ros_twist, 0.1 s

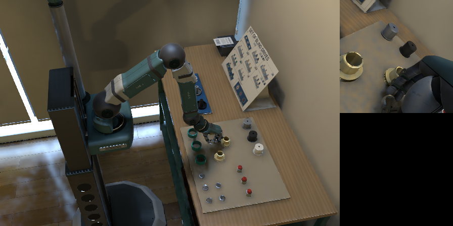R 529 0 54, 1 0 -100, 100 -3 1, 18, tips 15 29 124, 24 62 126, 6 63 125. Base. Camera 120 -1072 1434, 13 68 -72, 98 -20 -1

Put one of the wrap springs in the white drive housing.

twist: {linear: {x: 0.014, y: 0.200, z: 0.106}, angular: {x: -0.01, y: -0.01, z: 0.48}}
gripper: {position: 0.004}
thumb: {thumb_x: 0.000, thumb_y: 0.000, thumb_z: 0.000}
index: {index_x: 0.000, index_y: 0.000, index_z: 0.000}
middle: {middle_x: 0.000, middle_y: 0.000, middle_z: 0.000}
cmd_vel: {linear: {x: 0.000, y: 0.000}, angular: {z: 0.00}}
